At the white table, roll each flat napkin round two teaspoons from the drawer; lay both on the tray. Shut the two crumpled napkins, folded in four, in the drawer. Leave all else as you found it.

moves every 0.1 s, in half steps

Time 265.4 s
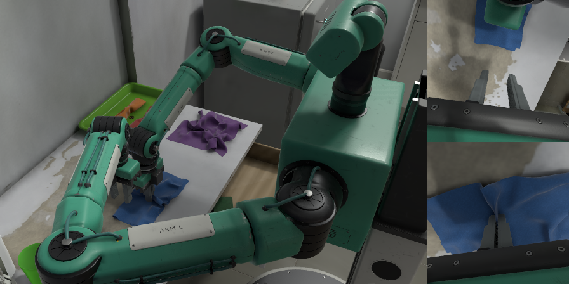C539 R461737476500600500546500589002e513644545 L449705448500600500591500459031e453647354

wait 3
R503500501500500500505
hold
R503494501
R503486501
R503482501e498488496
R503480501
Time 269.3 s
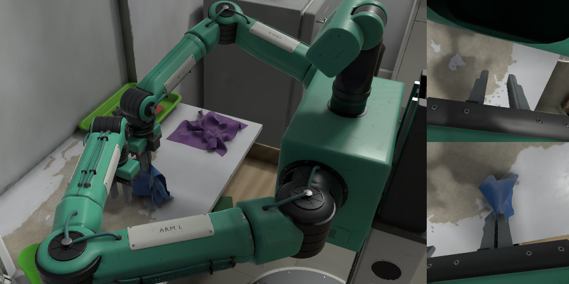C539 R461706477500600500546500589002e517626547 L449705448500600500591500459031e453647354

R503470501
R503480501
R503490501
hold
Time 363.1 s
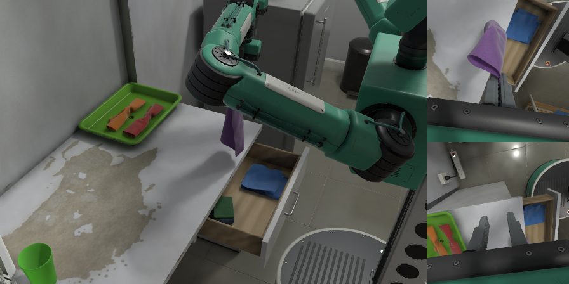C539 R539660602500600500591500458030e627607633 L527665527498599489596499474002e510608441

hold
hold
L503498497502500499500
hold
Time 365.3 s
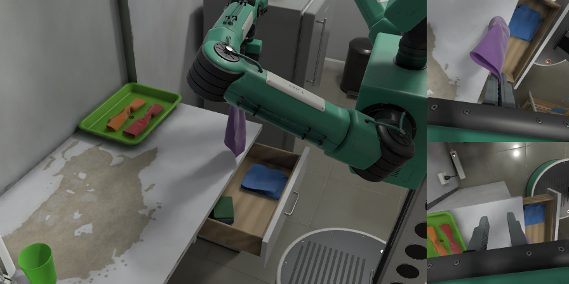C539 R539660602500600500591500458030e627607633 L528665526497599487597500475002e510608442

L514498492500478500500
L517498490500472500500
L517500490500472500500
L517500490500472500500
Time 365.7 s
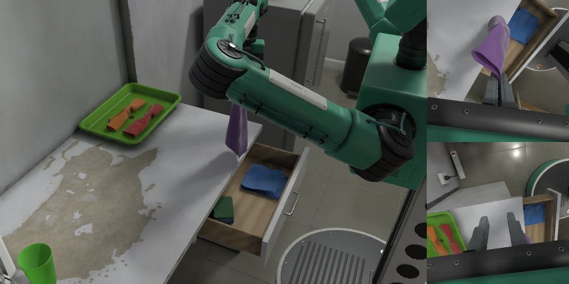C539 R539660602500600500591500458030e627607633 L531665525499599486600500493002e511606441

L517500490500472500500
L517500490500472500500
L518500492500472500500
L518500492502472499500e505490496
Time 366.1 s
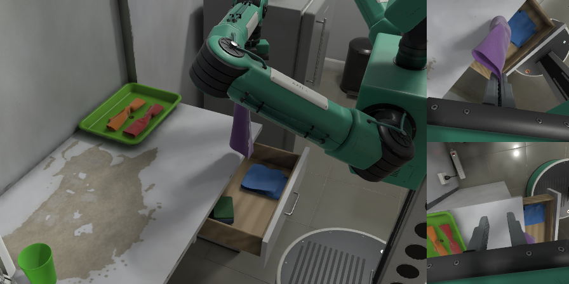C539 R539660602500600500591500458030e627607633 L534665524502599486599500514002e512604440

L517502490502474499500
L517502490500474500500
L517502490500472500500
L518502492500472500500
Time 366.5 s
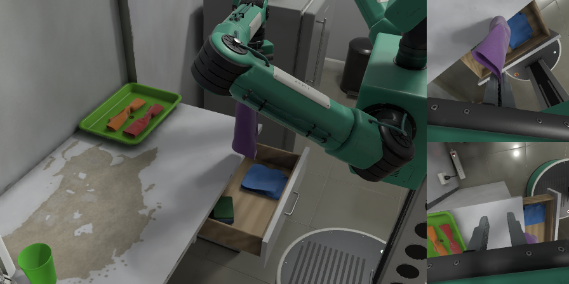C539 R539660602500600500591500458030e627607633 L538666522505599487594500533002e513602439

L519502489500474500500
L521504488500476500500
L521506488502476499500
L521506488502474499500e506490493
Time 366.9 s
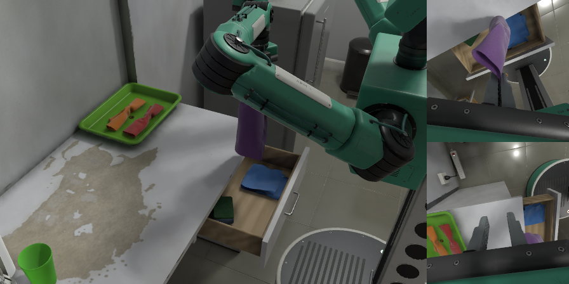C539 R539660602500600500591500458030e627607633 L542667521507599488587500550002e513601437

L521508488500474500500
L524510489501476502500
L522510490503476501500
L519510489502474499500
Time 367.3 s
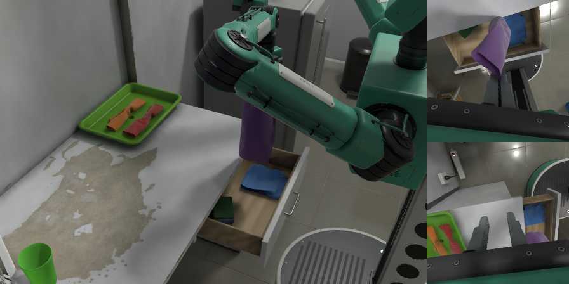C539 R539660602500600500591500458030e627607633 L546669519508599490576500565002e515598436

L519512489500474500500
L517514490500476500500
L516514492500476500500
L513514494502474499500
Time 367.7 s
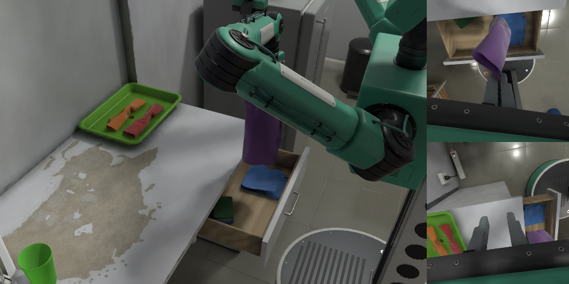C539 R539660602500600500591500458030e627607633 L550672517510599492563500578002e515597435

L510516493501476502500e504494498
L506518495501482502500e503496501
L506520495500490500500e500502504
L506522495500494500500
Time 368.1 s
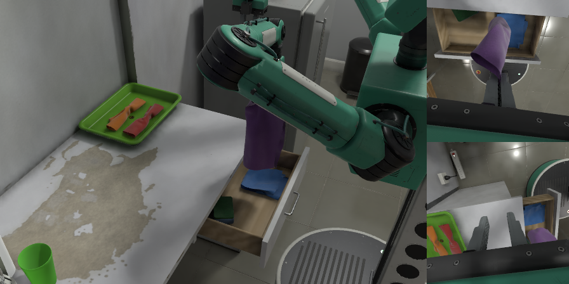C539 R539660602500600500591500458030e627607633 L551677517511599494552500585002e516597435

L505524496500496500500
L505526497502496499500
L505530497500494500500
L505534497500494500500
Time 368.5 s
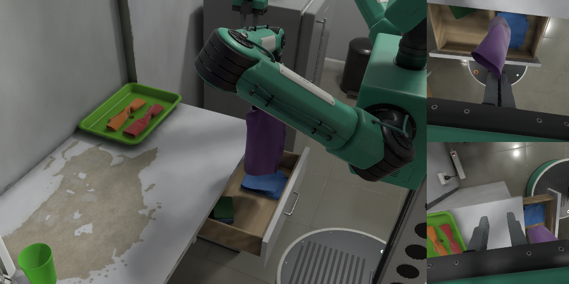C539 R539660602500600500591500458030e627607633 L552682516511599494549500587002e515599436

L503534497501494502500
L503536497503494501500
L503538497500494500500
L504542498500496500500e493514519
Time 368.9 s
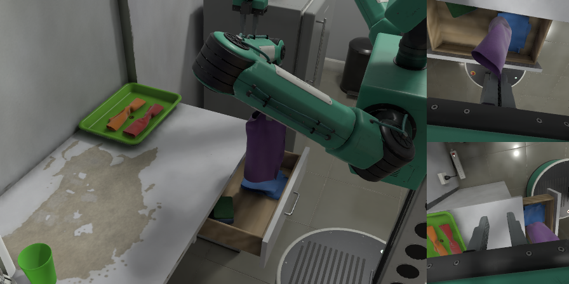C539 R539660602500600500591500458030e627607633 L553691516511599495545500589002e513602439

L502542499500496500500e495512518
L504542498500494500500
L503540497500494500500
L501526497
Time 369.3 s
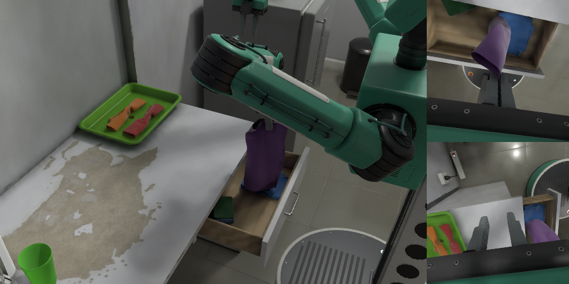C539 R539660602500600500591500458030e627607633 L553699516511599495542500591002e512604443

hold
hold
hold
hold
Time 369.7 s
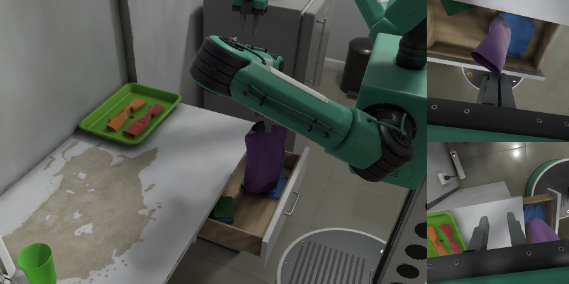C539 R539660602500600500591500458030e627607633 L553701516511599495542500591002e512605443

hold
L499498498
hold
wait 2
L499506494
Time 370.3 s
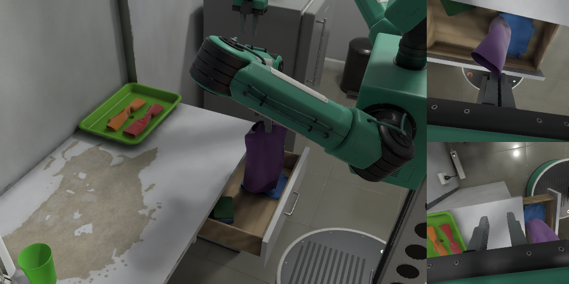C539 R539660602500600500591500458030e627607633 L553701517511599495542500591002e512605443

L498516490
L497520488
L497520488
L496520486
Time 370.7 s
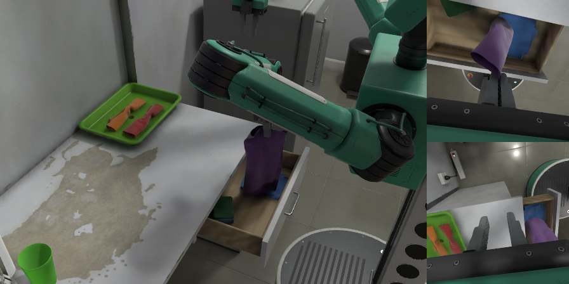C539 R539660602500600500591500458030e627607633 L552705515511599495542500591002e511607442

L495520485
L494520483
L493522481
L493522479
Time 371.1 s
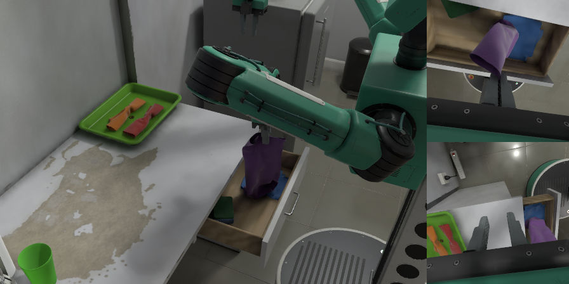C539 R539660602500600500591500458030e627607633 L550710512511599495542500591002e509610441

L491522476e496506486
L488522475e495508485
L489522472
L489522472
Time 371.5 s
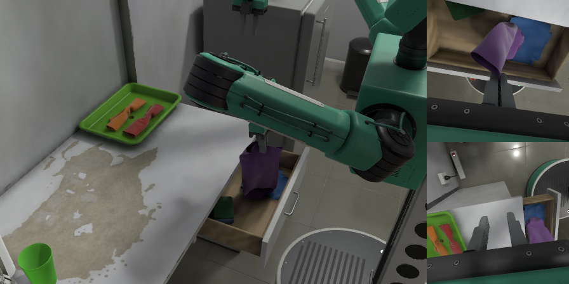C539 R539660602500600500591500458030e627607633 L548715507511599495542500591002e508611437

L489524472
L491522476
L491522476
L491520476
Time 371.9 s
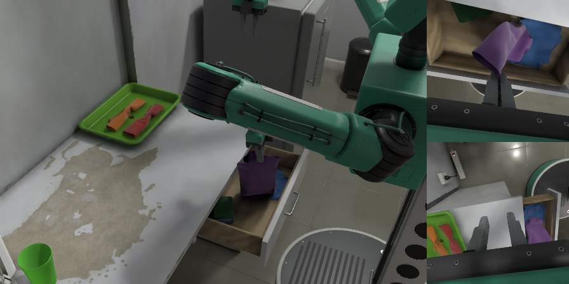C539 R539660602500600500591500458030e627607633 L546719502511599495542500591002e507614433

L491520476
L490520478
L491522480
L493520479e491526480
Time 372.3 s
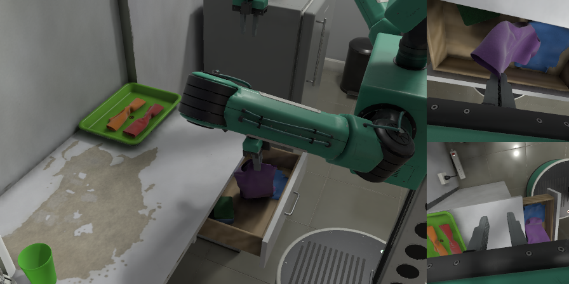C539 R539660602500600500591500458030e627607633 L544724497511599495542500591002e506617430

L493520479e487540473
L493520479e488542468
L492520477e491540471
L493518479e493536470
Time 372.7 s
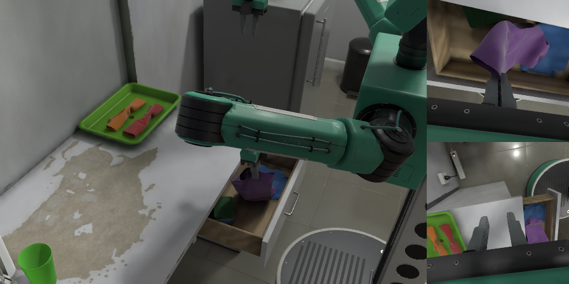C539 R539660602500600500591500458030e627607633 L542729493511599495542500591002e504625423

L493518481e495532474
L493518481e497524479
R501496497 L493518481
L497510488
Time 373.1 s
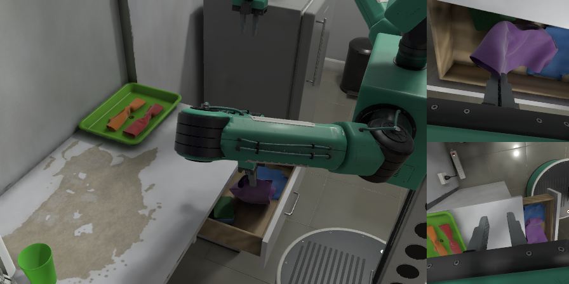C539 R539660602500600500591500458030e627607633 L540733489511599495542500591002e503630418

hold
hold
hold
hold
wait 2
